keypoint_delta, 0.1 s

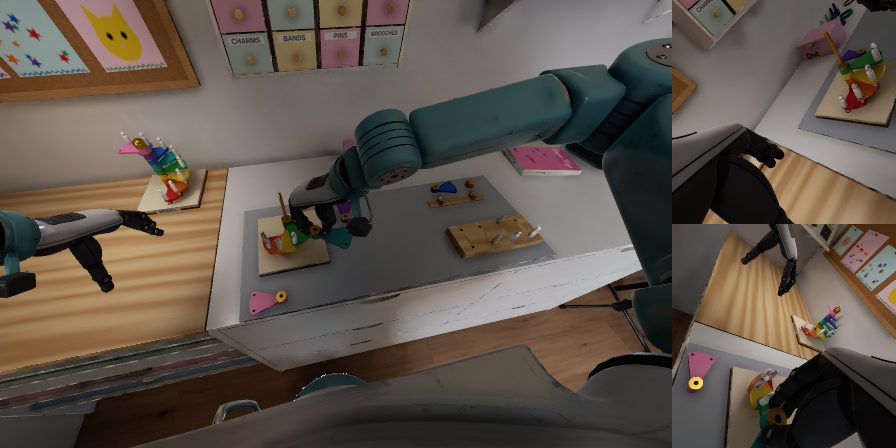R -41 355 266, 0 100 0, -91 0 41, 16, tips 16 31 125, 24 61 125, 7 63 126. L -371 364 211, 0 100 0, -22 0 -98, 96, tips 15 12 123, 21 -106 124, 4 -106 125. Base. Head -12 52. Camera 534, 0 79 62, 100 0 0

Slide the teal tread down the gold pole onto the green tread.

R479460530485500503515500497t501509498i499497499m500495498 L500499500 B500500500 E500500
